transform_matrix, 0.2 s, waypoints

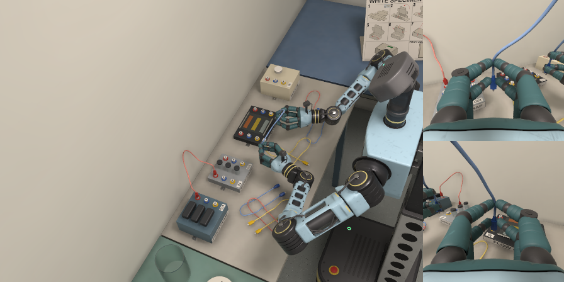R 502 -118 155, 91 41 0, 41 -91 -1, 0, tips 19 -5 132, 19 11 131, -19 12 131, -19 -10 130. L 500 54 159, 91 -41 3, -41 -91 1, 0, tips 18 7 132, 19 -9 132, -19 -11 130, -19 11 130. Base. Camera -7 1064 1615, 38 -51 -77, -88 -45 -13
right matrix: -0.002 0.409 0.912 0.502 -0.008 -0.912 0.409 -0.118 1.000 -0.007 0.005 0.155; gripper: 0.000; thumb: 0.019 -0.005 0.132; index: 0.019 0.011 0.131; middle: -0.019 0.012 0.131; ring: -0.019 -0.010 0.130
left matrix: -0.026 -0.406 0.914 0.500 0.024 -0.914 -0.405 0.054 0.999 0.011 0.033 0.159; gripper: 0.000; thumb: 0.018 0.007 0.132; index: 0.019 -0.009 0.132; middle: -0.019 -0.011 0.130; ring: -0.019 0.011 0.130
base: 0.000 0.000 0.000

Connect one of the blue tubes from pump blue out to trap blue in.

right matrix: -0.001 0.404 0.915 0.502 -0.005 -0.915 0.404 -0.120 1.000 -0.004 0.003 0.154; thumb: 0.019 0.028 0.106; index: 0.019 -0.034 0.093; middle: -0.019 -0.031 0.095; ring: -0.019 0.033 0.094
left matrix: 0.004 -0.414 0.910 0.502 0.001 -0.910 -0.414 0.054 1.000 0.003 -0.003 0.154; thumb: 0.018 -0.026 0.108; index: 0.019 0.037 0.091; middle: -0.019 0.032 0.096; ring: -0.019 -0.031 0.095
